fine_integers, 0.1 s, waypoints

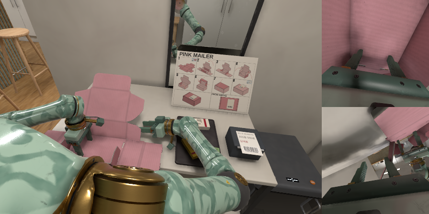R 546 -160 42, 19 93 -32, -93 28 25, 50. L 422 55 15, 0 0 -100, -100 0 0, 70. Base. Camera 13 -288 597, 78 7 -63, 13 -99 5
54612,-16017,4163,-10749,17489,10783,5028,42208,5539,1485,-22180,22240,-27,7003,0,0,0

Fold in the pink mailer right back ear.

52501,-15280,4163,-11269,17170,11251,5048,42202,5539,906,-22202,22153,-103,6997,20,23,-4
